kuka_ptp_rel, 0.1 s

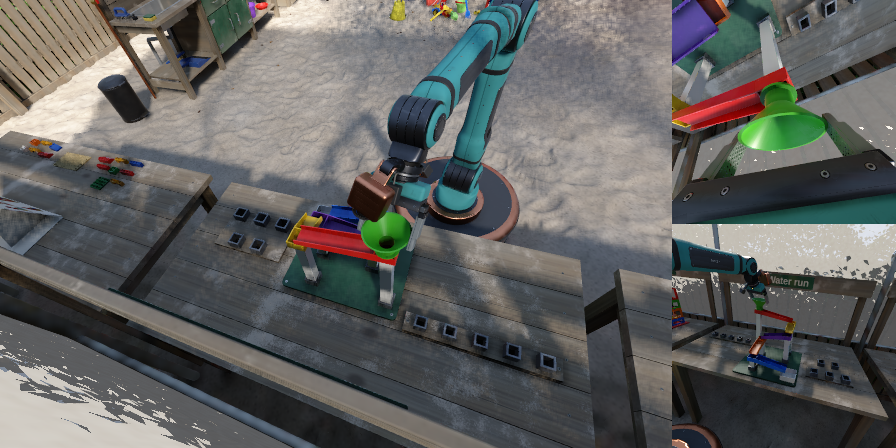R joints 11 -1 91 5 55 -3, 759 -123 364, 57 -4 -82, 15 99 5, 102. Camera 1101 -25 893, -50 -31 -81, -40 91 -11

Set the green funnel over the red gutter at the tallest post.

PTP_REL {A1 -0.05, A2 0.01, A3 -0.02, A4 -0.05, A5 0.04, A6 0.07}
GRIP(110.0)
